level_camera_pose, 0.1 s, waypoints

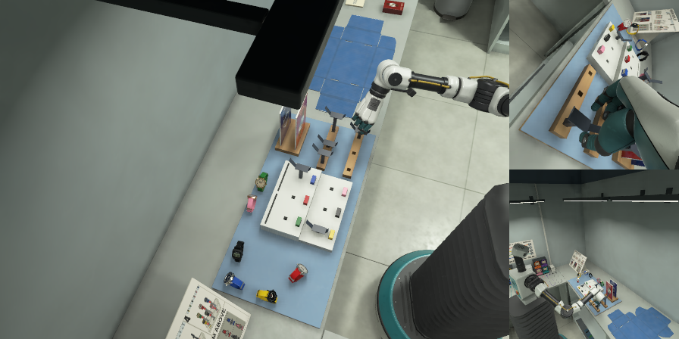R 310 1292 902, -23 97 9, -36 0 -93, 23, tips 15 20 125, 15 73 126, 6 43 74, -10 40 66, -21 39 59. Base. Camera 1397, -6 87 49, 100 7 0
R578823475477597509464500407023t500500500i500500500m500500500r500500500l500500500 B500500500

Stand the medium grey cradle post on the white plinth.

R578830475475596509464499407023t500499500m500500499
